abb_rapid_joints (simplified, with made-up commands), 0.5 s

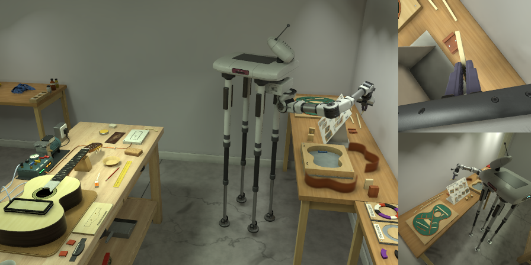R joints 20 98 -76 91 -70 79 -14, 706 337 243, -5 46 -89, 100 -2 -7, 7. Torso joints 686. Base. Camera 1159 -2417 1256, -52 74 -43, 82 57 -1
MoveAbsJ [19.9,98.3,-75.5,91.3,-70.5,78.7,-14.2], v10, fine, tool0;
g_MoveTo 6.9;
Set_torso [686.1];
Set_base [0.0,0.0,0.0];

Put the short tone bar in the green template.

MoveAbsJ [19.8,98.3,-75.6,91.1,-70.5,78.7,-14.2], v200, fine, tool0;
g_MoveTo 0.0;
Set_base [-32.9,69.5,1.4];
